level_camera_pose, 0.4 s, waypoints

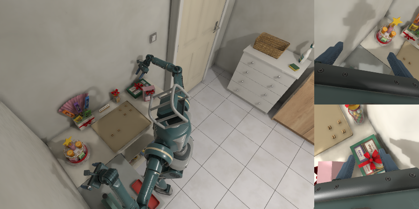R -151 1286 1312, -53 80 -29, -48 0 88, 60. L -345 1059 310, -71 67 22, 30 0 96, 110. Base. Camera 1494, 2 80 60, 100 -2 0
R462822578447580471452500588060 L414765328429567522530500596110 B500500500

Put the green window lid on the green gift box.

R462818578448581472452500588060
